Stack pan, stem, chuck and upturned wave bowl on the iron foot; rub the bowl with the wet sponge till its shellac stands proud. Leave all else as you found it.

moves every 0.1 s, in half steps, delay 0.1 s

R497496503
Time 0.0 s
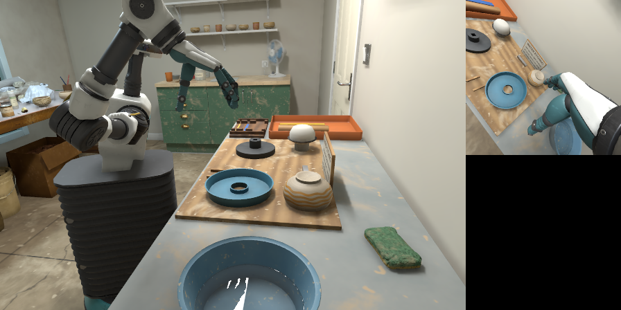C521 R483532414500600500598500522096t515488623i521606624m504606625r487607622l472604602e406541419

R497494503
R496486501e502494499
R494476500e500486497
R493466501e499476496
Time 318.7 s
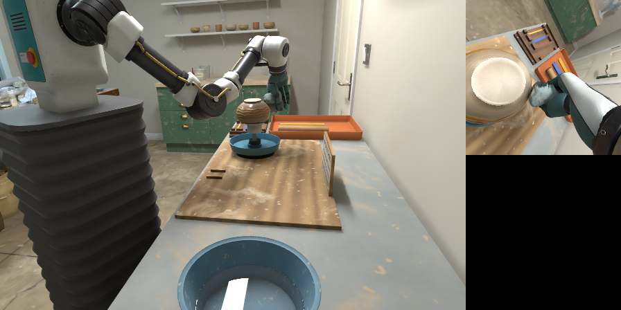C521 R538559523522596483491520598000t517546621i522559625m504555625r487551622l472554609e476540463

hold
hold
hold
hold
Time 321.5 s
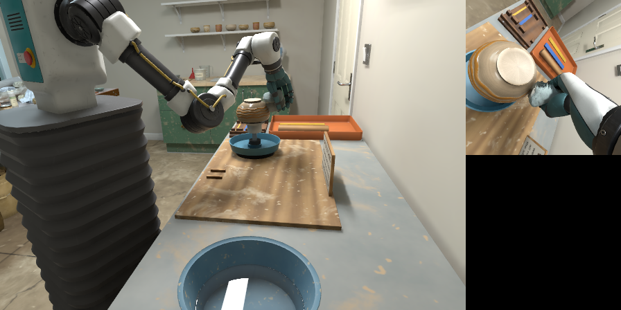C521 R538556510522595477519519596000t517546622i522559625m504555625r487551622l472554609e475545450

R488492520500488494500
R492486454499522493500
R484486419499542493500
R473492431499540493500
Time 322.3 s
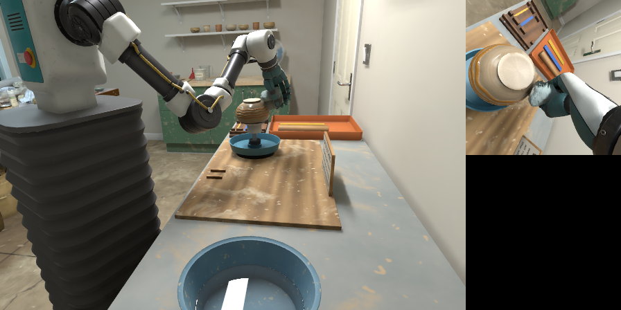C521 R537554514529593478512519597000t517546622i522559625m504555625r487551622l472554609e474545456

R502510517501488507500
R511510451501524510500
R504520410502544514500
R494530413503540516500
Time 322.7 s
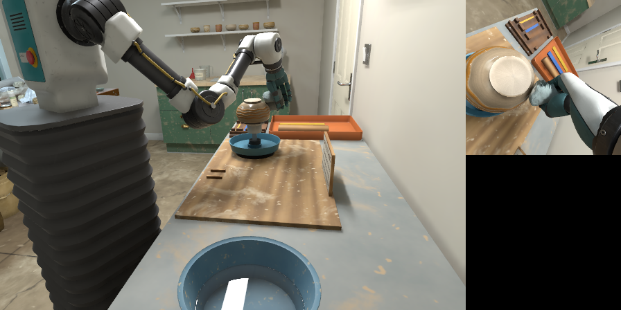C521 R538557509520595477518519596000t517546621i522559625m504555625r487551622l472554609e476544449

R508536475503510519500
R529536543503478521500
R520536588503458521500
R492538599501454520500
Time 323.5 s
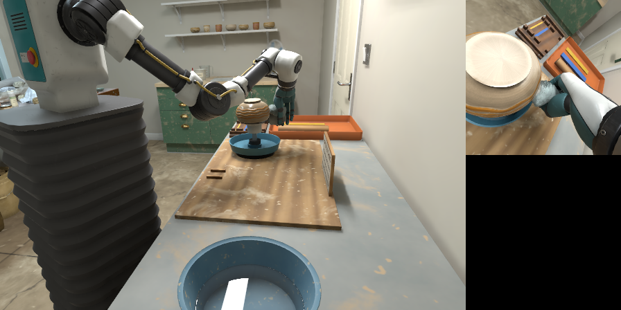C521 R540572514497598480504520598000t517546621i522559625m504555625r487551622l472554609e479539458

R483508459501518504500
R513502539500480503500
R514496593500456500500
R493490606500452500500
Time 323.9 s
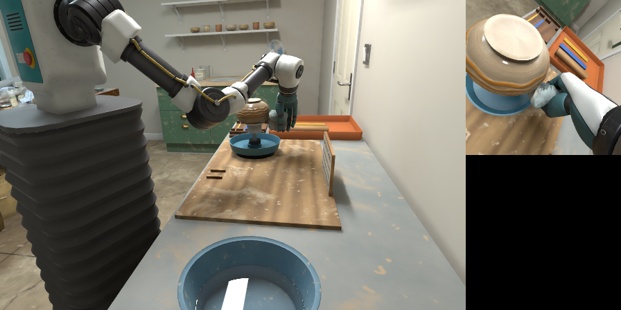C521 R539574509494598481507519598000t517546622i522559625m504555625r487551622l472554609e479541448

R489490549499478498500
R503492466499514496500
R500492408500538494500
R482486399502544493500
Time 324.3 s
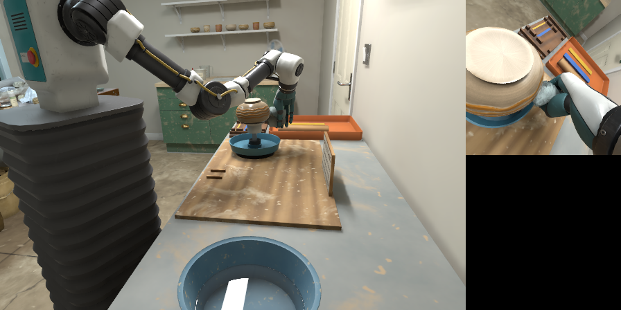C521 R539573511496598480506520598000t517546621i522559625m504555625r487551622l472554609e480540451

R492482460501518492500
R518480543499482490500
R518472601498458489500
R494464613498450486500
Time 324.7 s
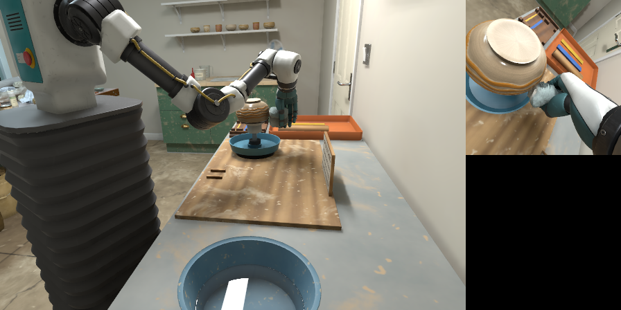C521 R540570509501598481507519598000t517546622i522559625m504555625r487551622l472554609e479541447

R490460553500476484500
R501460465500516484500
R499462409500538484500
R482466408500540484500
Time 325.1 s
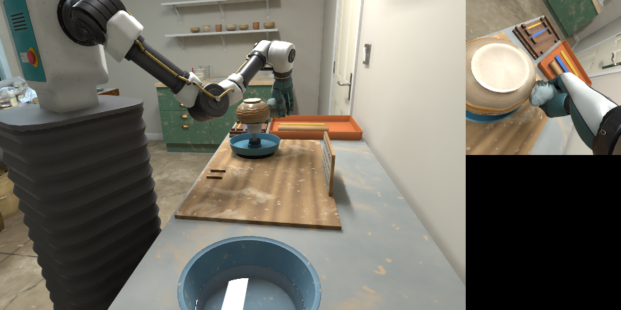C521 R541563515513597479503520598000t517546621i522559625m504555625r487551622l472554609e479540458

R475476440498530489500
R479488476499516496500
R490496498499506498500
R496500501
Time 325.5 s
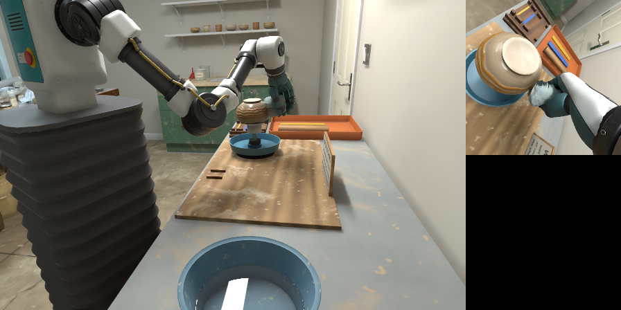C521 R537559503516596477523519595000t517546622i522559625m504555625r487551622l472554609e477544441

hold
hold
hold
hold
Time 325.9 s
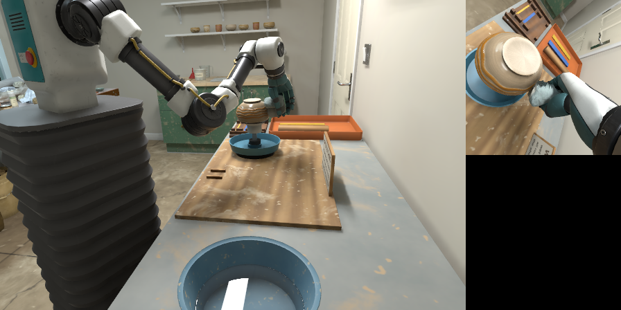C521 R537560503516596476523520595000t517546622i522559625m504555625r487551622l472554609e477544441

hold
hold
R497496503
R495496504
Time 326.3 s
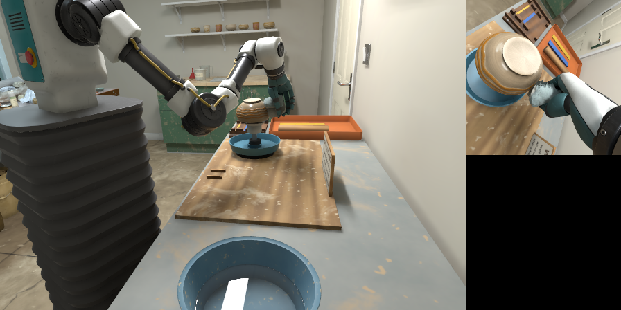C521 R537560503516596476523520595000t517546622i522559625m504555625r487551622l472554609e477544441

hold
hold
R506482547499472493500
R511468590498446486500
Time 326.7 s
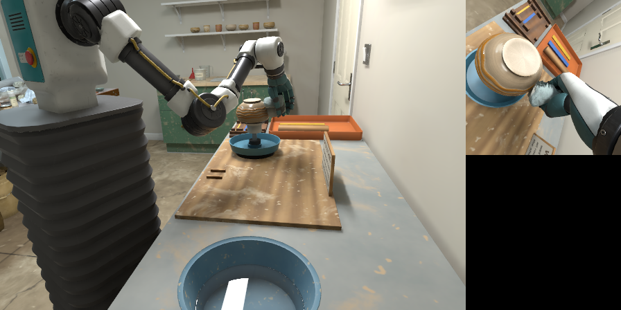C521 R538559506519596477516520597000t517546622i522559625m504556625r487551622l472554609e477544446

R491470603500440484500
R471482583501450489500
R479488518501486492500
R501486455501524492500
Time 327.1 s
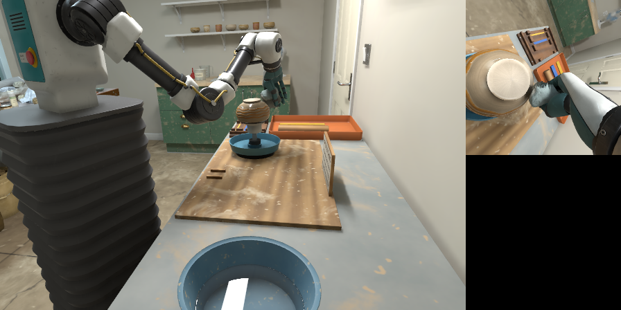C521 R536555523533593486486520597000t517546622i522559625m504556625r487551622l472554609e474542461

R502492419502542493500
R493498430502540499500
R500498487500508503500
R509496548498472504500
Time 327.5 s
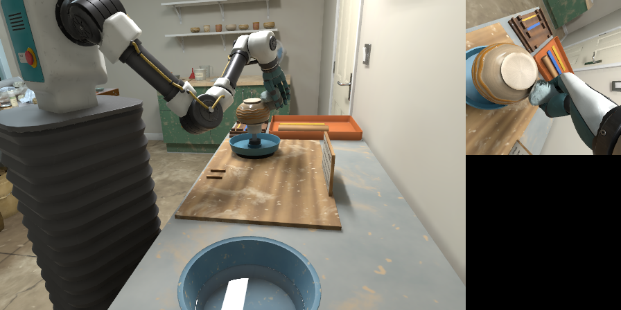C521 R537554510531593479509519598000t517546622i522559625m504555625r487551622l472554609e474545451

R498502584498452504500
R484508577500456506500
R496508517500490506500
R517502452500524503500
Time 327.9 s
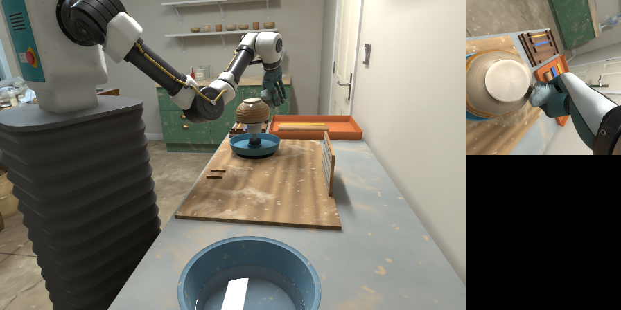C521 R537556523531594486485520597000t517546622i522559625m504555625r487551622l472554609e475542462

R511500414500542500500
R493496421502540499500
R493490485502508496500
R497482552500472494500
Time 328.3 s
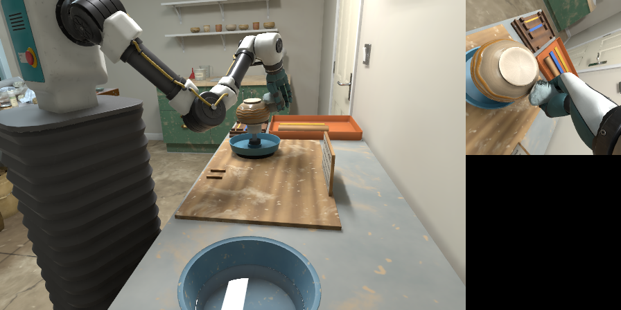C521 R538556509527594479507519598000t517546622i522559625m504555625r487551622l472554609e476544449

R483484585499454493500
R470492576501456492500
R486496517500488494500
R509494455500524497500
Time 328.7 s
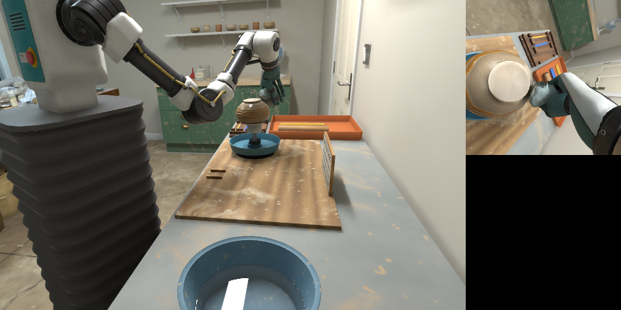C521 R535554523536592488483520597000t517546622i522559625m504556625r487551622l472554609e474543461

R510498420500544500500
R501504428501540504500
R507506486499508508500
R515508551499472511500
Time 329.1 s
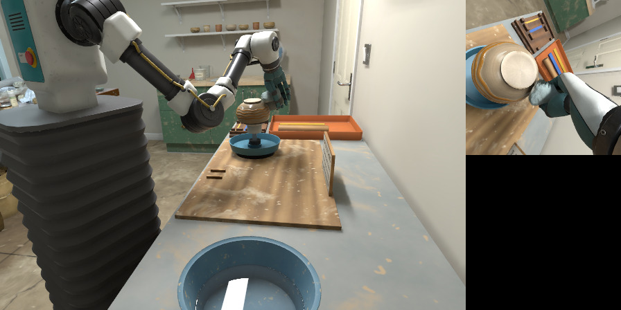C521 R538555511530593481504519598000t517546621i522559625m504555625r487551622l472554609e476544451

R501516591496454514500
R487528583496456517500
R503538519496488520500
R528546447497524521500
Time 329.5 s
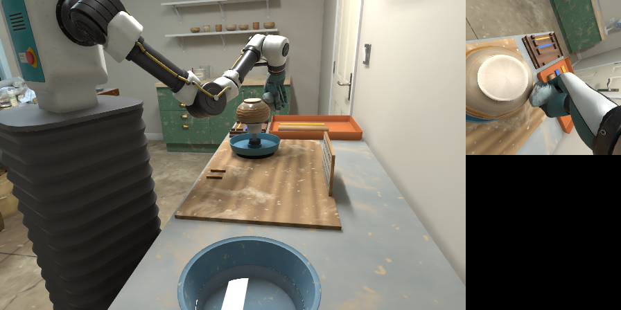C521 R538561525522596484477521595000t517546621i522559625m504555625r487551622l472554609e477538466

R520548401498544520500
R496546403498542520500
R492532472497510515500
R503520550499476511500
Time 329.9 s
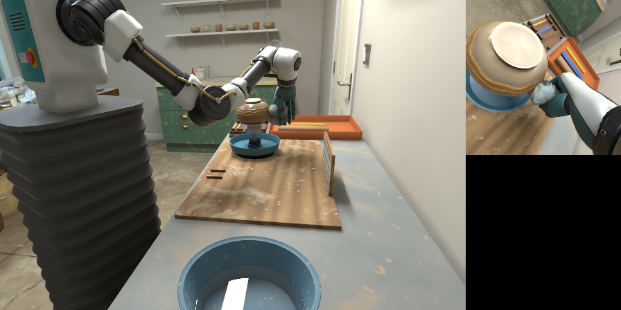C521 R540571509504598479497521598000t517546622i522559625m504555625r487551622l472554609e480540451

R490508596499458508500
R465504598498454507500
R474502541498478504500
R507500465500514500500
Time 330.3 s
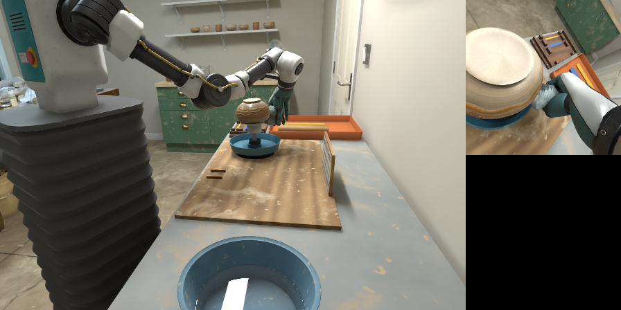C521 R537574525503598479471521593000t517546622i522559625m504555625r487551622l472554609e479533471

R517498409500540497500
R501498399502546499500
R497496460502518499500
R505494540500480497500
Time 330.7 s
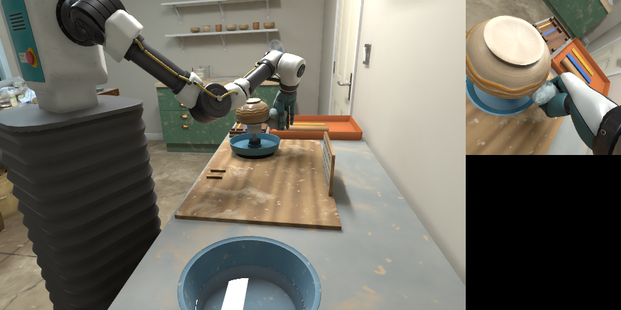C521 R539574509499598479495521598000t517546622i522559625m504556625r487551622l472554609e480539454

R494486597500456497500
R472478606500450494500
R482476547501478492500
R515480466502516487500
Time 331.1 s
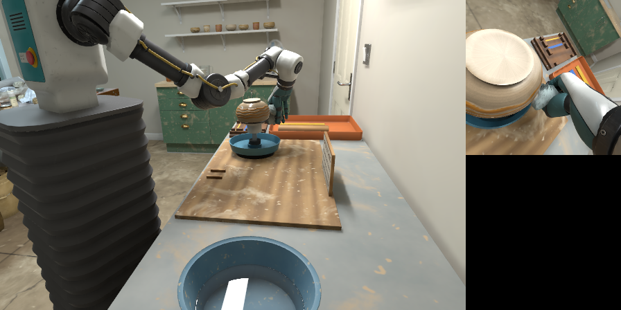C521 R537572526507598481469520593000t517546622i522559625m504556625r487551622l472554609e480533470

R524480408504540486500
R508476396504544486500
R497466460504518486500
R501456547501482486500
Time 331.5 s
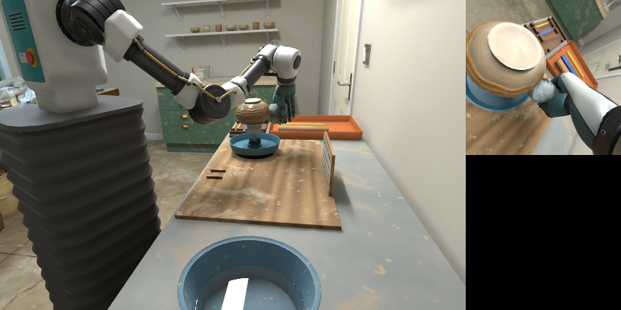C521 R541568509512597480495521598000t517546622i522559625m504555625r487551622l472554609e480540453

R487452598501458486500
R461458596503454485500
R461474562502468487500
R477486522502484493500
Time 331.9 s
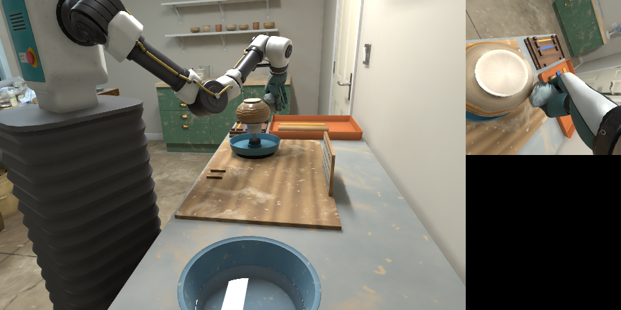C521 R537559528527595488470521593000t517546622i522559625m504555625r487551622l472554609e476538468

R490494501502494499500
R496498498
hold
R495496504500498500500
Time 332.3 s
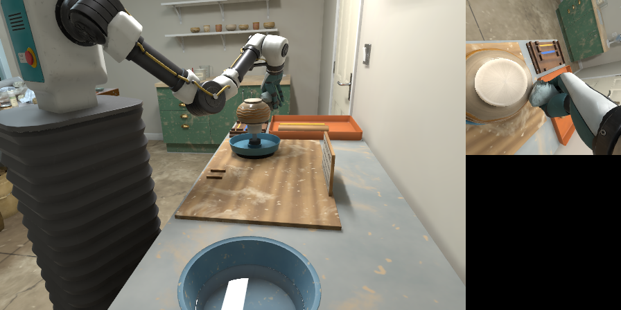C521 R536559528528595489468520592000t517546622i522559625m504555625r487551622l472554609e476538468

hold
R496496498500500500500
R497496497
R499496493500504500500
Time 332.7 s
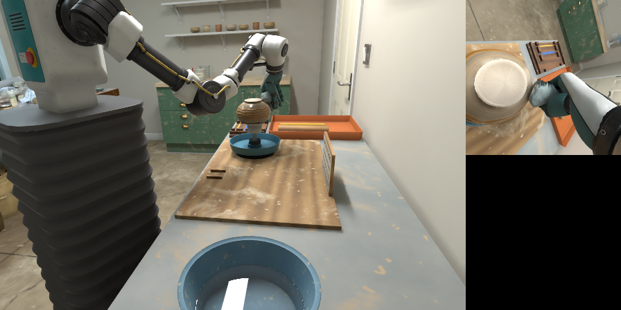C521 R536559529528595489467520592000t517546622i522559625m504555625r487551622l472554609e476538468

R509486458502530496500
R518478416502558490500
R506478400502564487500
R485484415501550489500
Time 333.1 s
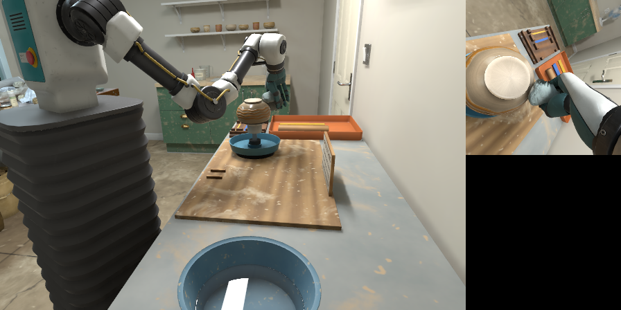C521 R539556517528594482494520598000t517546621i522559625m504555625r487551622l472554609e476541460

R486484480499512490500
R495482546499472493500
R490488580499452496500
R477498575500452497500
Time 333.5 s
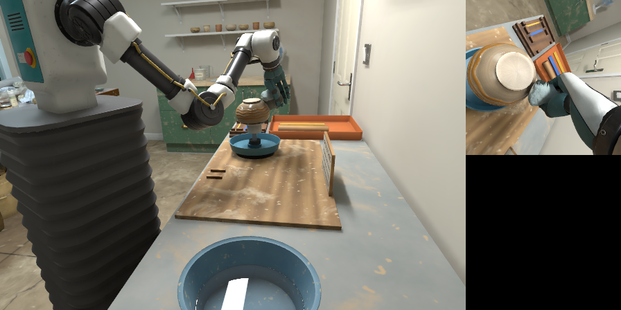C521 R537553518535592485491520598000t517546622i522559625m504555625r487551622l472554609e474543458

R490502525500484500500
R513500466500520503500
R517502425500540506500
R506508421500540506500
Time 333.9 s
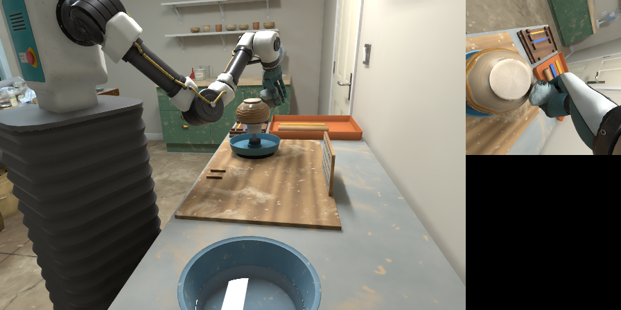C521 R537554518533593484493520598000t517546622i522559625m504555625r487551622l472554609e475543459

R504506480500510506500
R508500549500474506500
R490496587500454503500
R470496581500454497500
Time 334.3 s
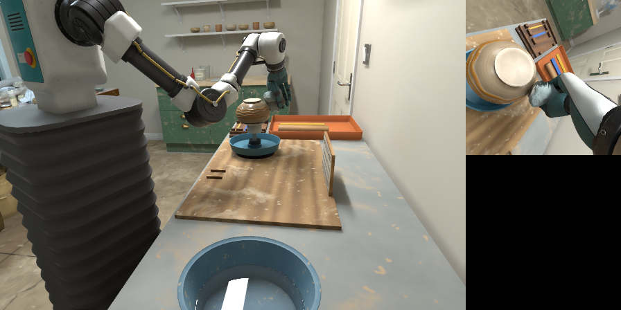C521 R538556520530594485486520597000t517546622i522559625m504555625r487551622l472554609e476541460

R481494524500484494500
R506488458502520493500
R509488418502540493500
R495490420501542492500
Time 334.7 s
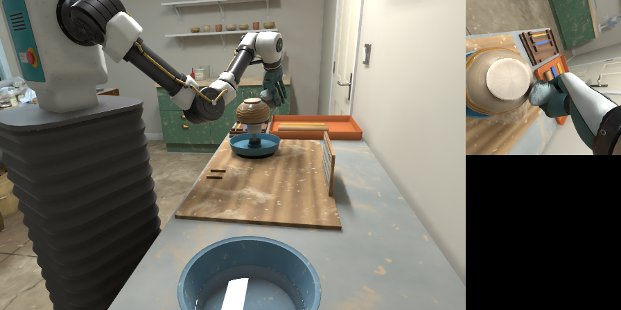C521 R537554516533593484492520598000t517546622i522559625m504555625r487551622l472554609e476543455

R493490480500510494500
R498490547500474497500
R490496580498454501500
R476506573498454504500
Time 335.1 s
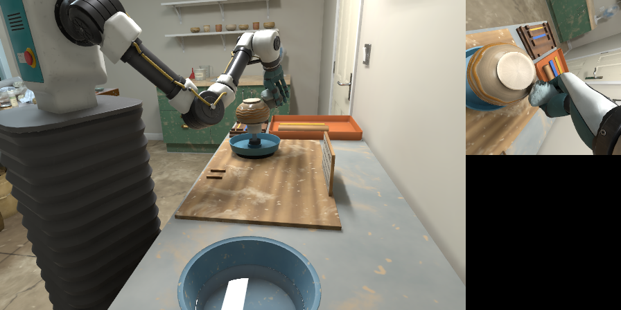C521 R537553518536592486488519597000t517546622i522559625m504555625r487551622l472554609e475544455

R494510524498484507500
R524510464499522508500
R530518419498542513500
R520530412497542515500
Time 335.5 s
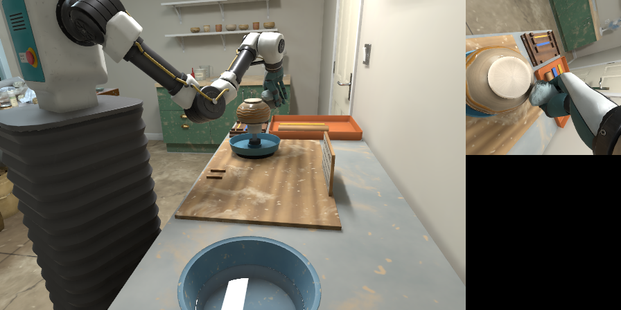C521 R539557517529594484488520597000t517546622i522559625m504556625r487551622l472554609e477541456

R514536467497516518500
R515534539497482518500
R502532585497462518500
R470536594494454518500
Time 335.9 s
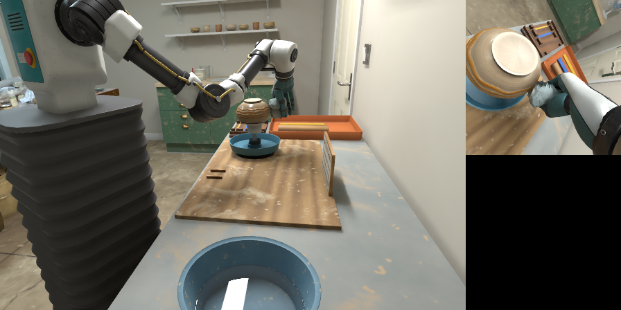C521 R542565519516597482481521596000t517546622i522559625m504555625r487551622l472554609e480537462

R464534557494468518500
R494526484496504514500
R517520422498534510500
R509516397501546507500
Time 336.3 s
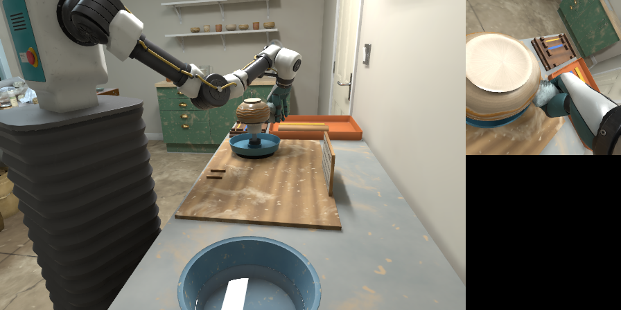C521 R539572523507598480473521594000t517546622i522559625m504556625r487551622l472554609e479534469

R497510434500528506500
R499504514500492503500
R492496580500462500500
R469490603499450498500
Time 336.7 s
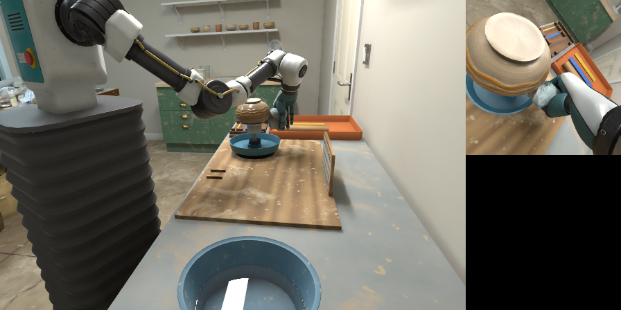C521 R540574518502598480477520595000t517546622i522559625m504556625r487551622l472554609e481535465

R469488566500466497500
R501492492500504497500
R524494427502534496500
R519490399502546493500
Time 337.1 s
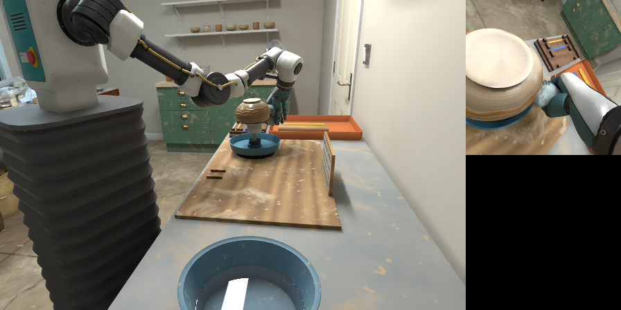C521 R538573523505598479470521593000t517546622i522559625m504556625r487551622l472554609e480533471

R505484435503528492500
R504480520502492490500
R495474586502462487500
R467466610502450487500
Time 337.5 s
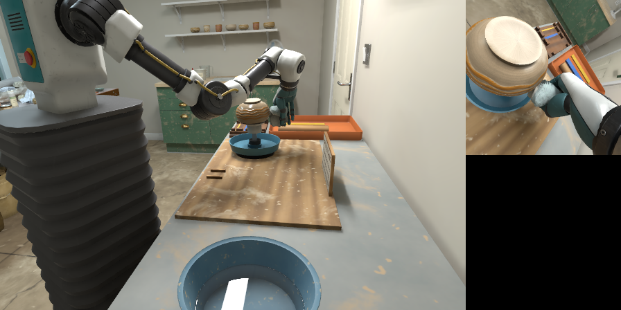C521 R541571516509598481480520596000t517546622i522559625m504556625r487551622l472554609e480538458

R466462568504466486500
R499458490505504485500
R526462425505534485500
R517466403505542485500
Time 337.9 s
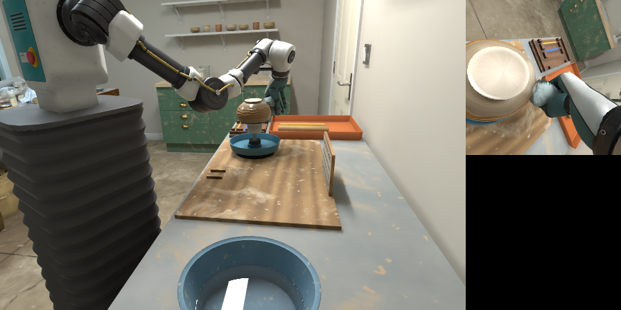C521 R540563522522596485475521595000t517546622i522559625m504555625r487551622l472554609e479538463

R499474422502534487500
R490484461502520493500
R491494489
R493498501500502500500
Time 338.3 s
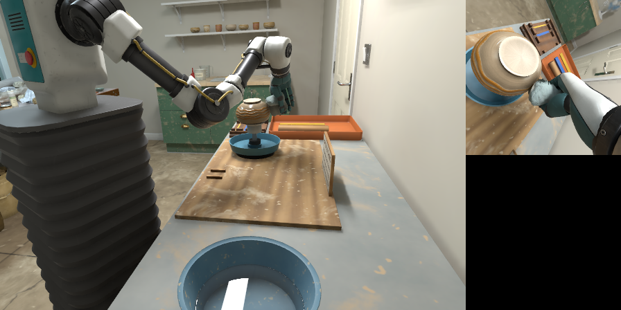C521 R540559511525595483493520598000t517546622i522559625m504556625r487551622l472554609e478541450

R496498498
hold
hold
hold
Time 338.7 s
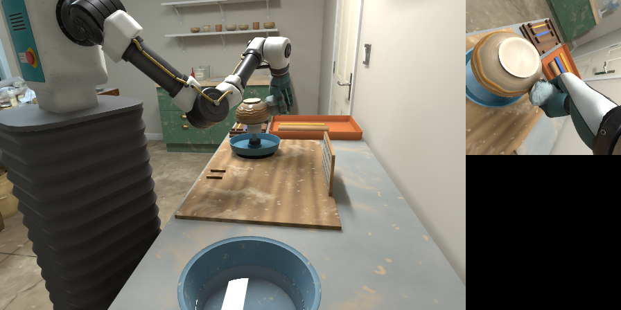C521 R540560511525595483493520598000t517546622i522559625m504556625r487551622l472554609e479541449

hold
R495480531500494494500
R491466557501488489500
R477470565501486489500
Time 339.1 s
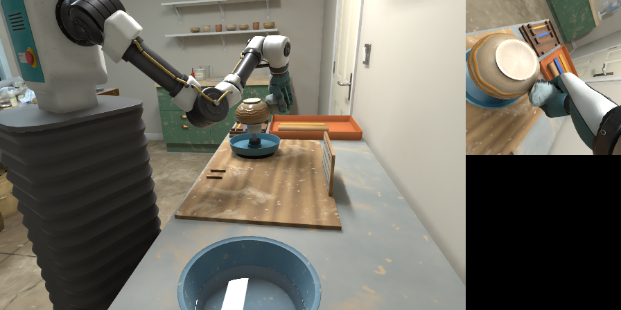C521 R540558514527595484491519598000t517546622i522559625m504556625r487551622l472554609e478541451

R466482550501490492500
R480486501502510493500
R500486450502530493500
R500492423500542494500
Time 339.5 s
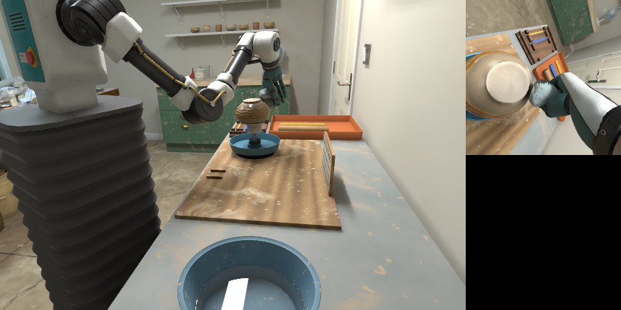C521 R537554518533593483497519598000t517546622i522559625m504556625r487551622l472554609e474544457

R491498431500538497500
R498498489498506501500
R510498549498470504500
R499502582500452506500
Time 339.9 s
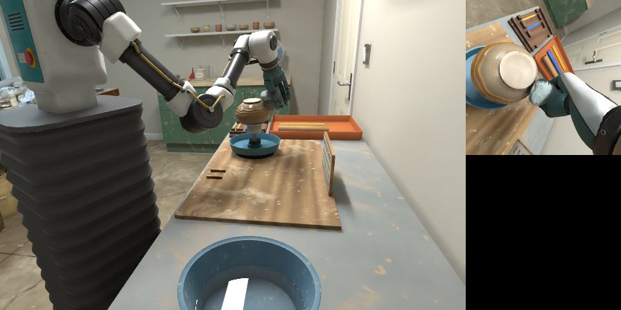C521 R537554511531593479507519598000t517546622i522559625m504555625r487551622l472554609e474545450

R486508575500454506500
R497506518500488506500
R515502456500524503500
R508500417500542500500
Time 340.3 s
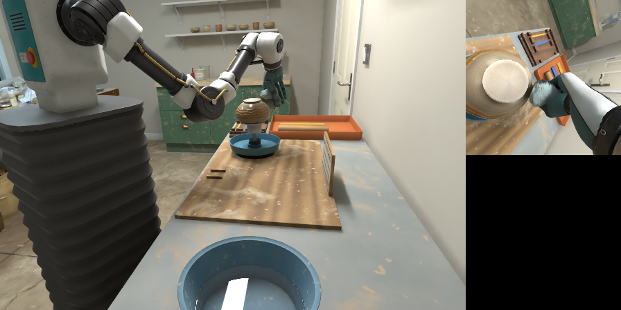C521 R538556519529594483492520598000t517546622i522559625m504555625r487551622l472554609e476542458

R493498421500538497500
R493490482502506496500
R497482552500472494500
R483484585499454493500
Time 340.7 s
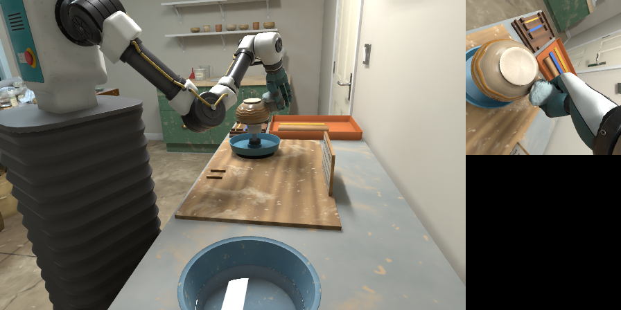C521 R538554514531594482498519598000t517546622i522559625m504555625r487551622l472554609e476543454

R470492576501456492500
R486496517500488494500
R509494455502524499500
R512498421501542502500
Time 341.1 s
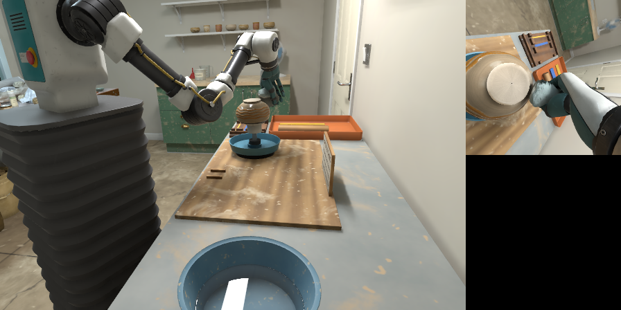C521 R536554522536592487486520597000t517546622i522559625m504555625r487551622l472554609e473543461

R503504426500540503500
R507506486498508507500
R515508551498472510500
R500516589497454515500
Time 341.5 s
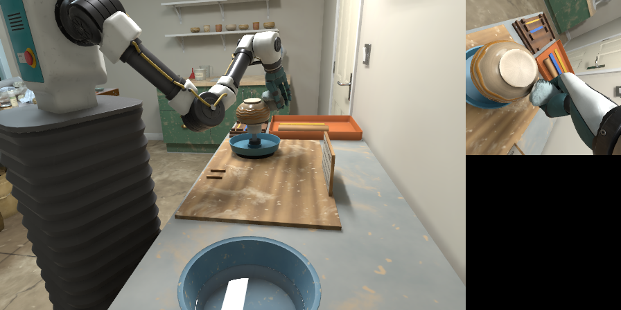C521 R538555513530594481500520598000t517546622i522559625m504555625r487551622l472554609e476544451

R487528583496458517500
R503538519496488520500
R528546447497524521500
R520546401498544520500
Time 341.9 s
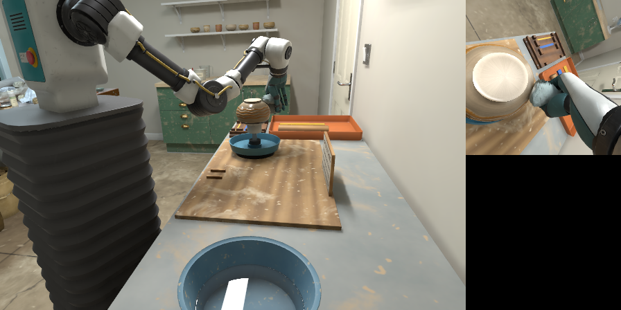C521 R539563523520597483480521596000t517546622i522559625m504555625r487551622l472554609e477538466

R498546402498542520500
R494534471497510515500
R502520548498478513500
R488508594499458508500
